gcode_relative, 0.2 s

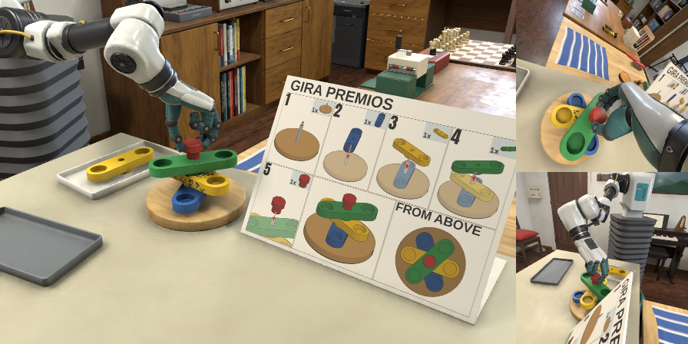R 616 -396 138, 0 0 -100, 78 63 0, 29, tips 17 23 124, 24 68 125, 6 68 125, -10 42 56, -22 41 51. Base. Camera 885 -1312 544, -14 89 -44, 99 15 0

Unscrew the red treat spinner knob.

G91 G1 X0.4 Y-0.2 Z-0.1 A0.1 B0.2 C-10.0 S16.0
M100 (thumb) 0.3 -19.8 5.2
M100 (index) 1.6 8.2 1.9
M100 (middle) -0.6 7.3 3.7
